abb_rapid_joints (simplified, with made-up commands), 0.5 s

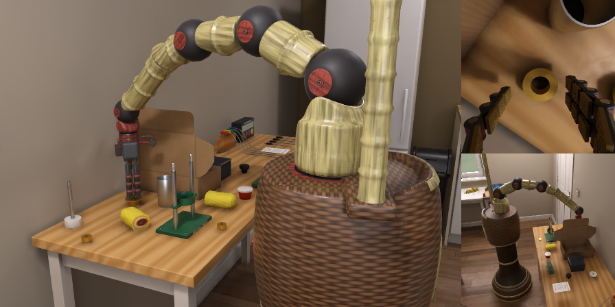R joints 33 63 21 44 0 50 -62, 693 -423 914, 1 -1 -100, -49 87 -1, 82. Torso joints 412. Base. Camera 83 918 1432, 18 -95 -26, -98 -19 -1
MoveAbsJ [32.6,63.5,20.8,44.5,0.0,50.2,-62.0], v10, fine, tool0;
g_MoveTo 81.8;
Set_torso [412.0];
Set_base [0.0,0.0,0.0];

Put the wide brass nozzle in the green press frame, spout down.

MoveAbsJ [32.7,64.9,21.0,43.9,0.1,49.3,-62.0], v40, fine, tool0;
g_MoveTo 49.8;
